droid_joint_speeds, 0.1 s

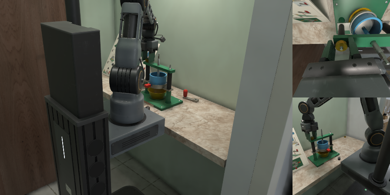R joints -38 15 104 0 60 -150, 400 264 213, 1 1 -100, 14 -99 -1, 39. Torso joints 460. Base. Camera -517 -776 591, 60 69 -40, 76 -65 2

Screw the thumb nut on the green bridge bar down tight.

[-0.02, -0.05, 0.07, -0.02, -0.11, -0.36, 1.00, 0.000, 0.000, 0.000, 0.00]
